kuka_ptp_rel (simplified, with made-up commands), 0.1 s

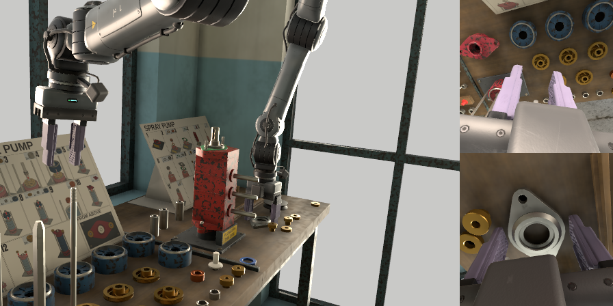R joints 36 35 -120 53 -16 -7 16, 272 -372 13, 1 0 -100, 98 19 1, 80. L joints -43 6 -2 127 9 -81 -7, 200 275 276, 6 7 -100, -7 -99 -7, 36. Torso joints 737. Base. Camera -564 612 452, 70 -69 -18, -70 -72 7

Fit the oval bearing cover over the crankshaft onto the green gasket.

R: GRIP(63.5)
